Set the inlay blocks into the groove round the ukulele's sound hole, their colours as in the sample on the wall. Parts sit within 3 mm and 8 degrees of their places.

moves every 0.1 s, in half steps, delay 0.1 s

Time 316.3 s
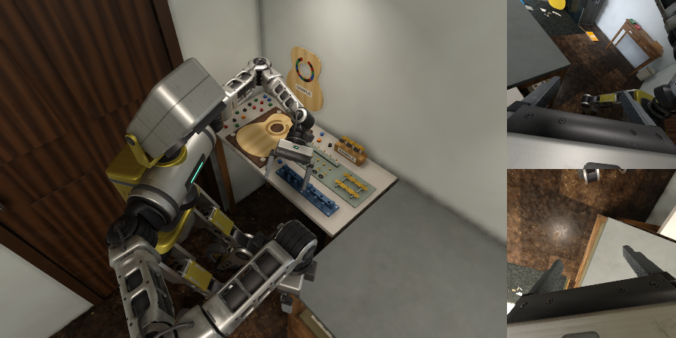C549 R510685315500600500531500595110e453642272 L512694399473549417407464509110e486659507

Re500498502 L531558615529442541500e411482538
L521554621531446537500e413466526
L511550622533448535500e419456520
L503542622533450533500e430446510
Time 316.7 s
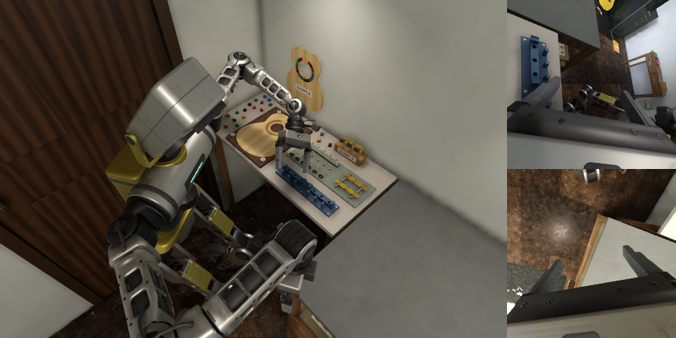C549 R510685315500600500531500595110e453642272 L518706424492561421427442463110e467653513

L497534620533454531500e440436502
L491524616535456527500e444432497
L485516610535460523500e452438491
L483508602533464521500e462436485
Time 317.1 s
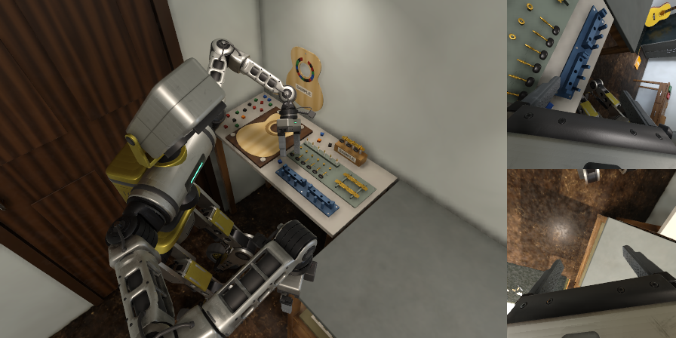C549 R510685315500600500531500595110e453642272 L517712450502578438460444428110e455639513

L484500594532468519500e472438481
L484494584530470517500e481438477
L486490572528474513500e487444478
L486490562524478511500e489452478
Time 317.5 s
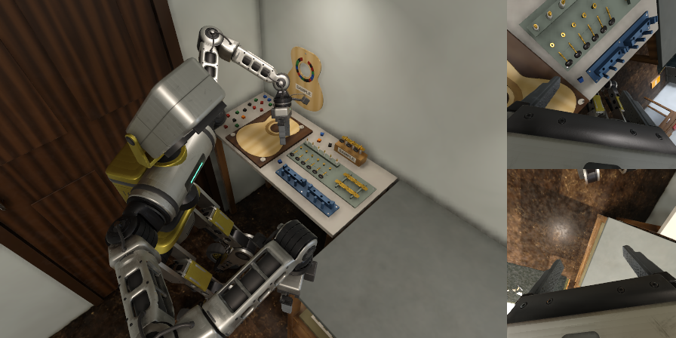C549 R510685315500600500531500595110e453642272 L514712469504591458486459410110e450626508

L489488554522482509500e495458478
L491488544518486508500e499464480
L493488532514488506500
L495492524510492504500
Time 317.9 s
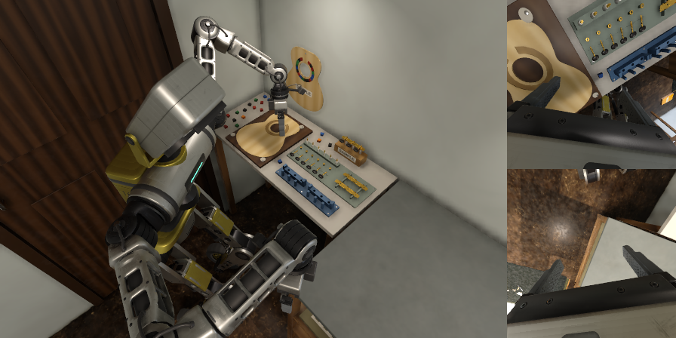C549 R510685315500600500531500595110e453642272 L511709480502596472500472404110e449619504

L496494514508496502500
hold
L500500502
hold
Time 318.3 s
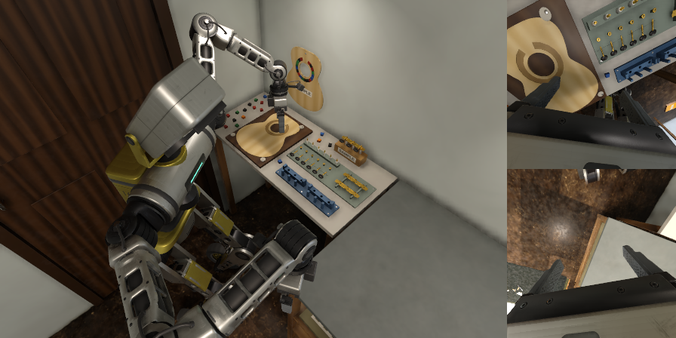C549 R510685315500600500531500595110e453642272 L511708483502597477503477403110e449617503

hold
hold
L496502514502492502460
L491506534506482504460
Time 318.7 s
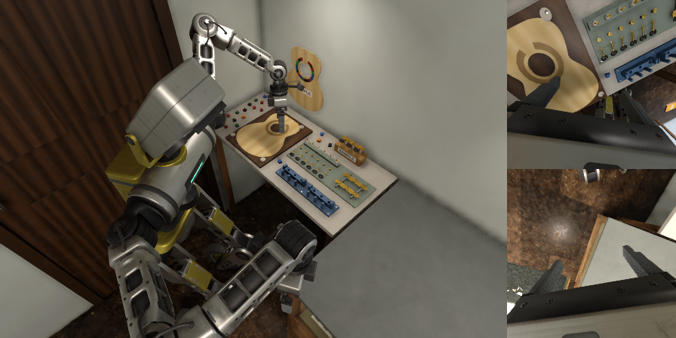C549 R510685315500600500531500595110e453642272 L511708483501597477504477403110e449617503

L484516568510466506460
L476526595514452508460
L471532615518442508460
L471536621520438507486
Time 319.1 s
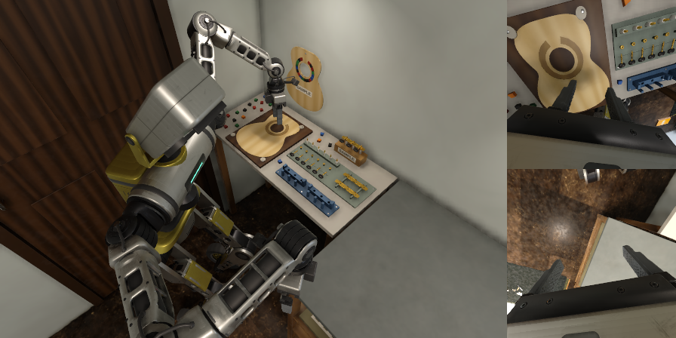C549 R510685315500600500531500595110e453642272 L507712499502599485532485406029e449614501

L471538623520436505500
L469538623520436503500
L469540625520436501500
L469540625520436497500
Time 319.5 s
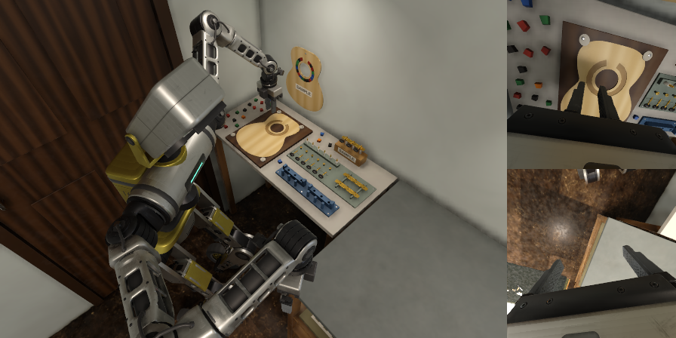C549 R510685315500600500531500595110e453642272 L500720525502600500572499430026e454616502

L469542623520436495500
L471542619518438492500
L477538601516448492500
L484530578512462492500
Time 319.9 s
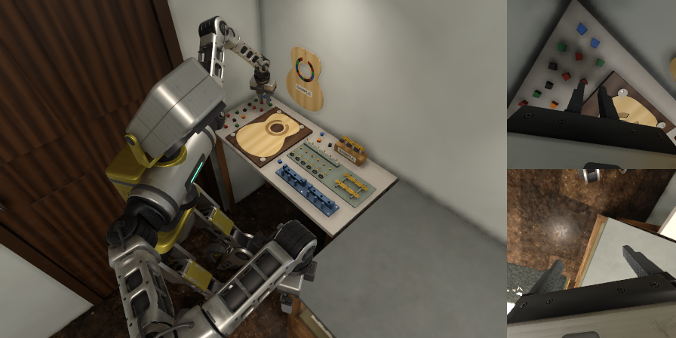C549 R510685315500600500531500595110e453642272 L494729551503599515595502470026e459624507

L489522546508476496500
L495514522504486498500
L498506508
L500502504
